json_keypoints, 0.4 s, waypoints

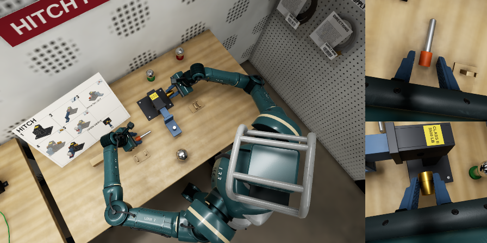R 537 -137 113, 37 49 -79, 92 -26 28, 26. L 527 134 27, -12 -45 -88, -97 26 0, 40. Base. Camera 174 214 1179, 20 -25 -95, -76 -65 1
{"right": {"points": [492.5, -195.4, 207.1, 516.2, -130.5, 106.3, 558.6, -142.6, 118.9]}, "left": {"points": [541.4, 188.6, 133.6, 498.2, 142.1, 27.4, 556.0, 126.8, 27.4]}, "base": [0.0, 0.0, 0.000]}

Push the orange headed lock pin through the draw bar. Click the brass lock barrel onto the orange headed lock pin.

{"right": {"points": [493.7, -196.0, 207.8, 520.8, -132.0, 108.4, 553.6, -141.0, 117.8]}, "left": {"points": [541.6, 188.5, 128.4, 513.0, 138.5, 22.1, 541.7, 130.7, 22.2]}, "base": [0.0, -0.2, -0.001]}
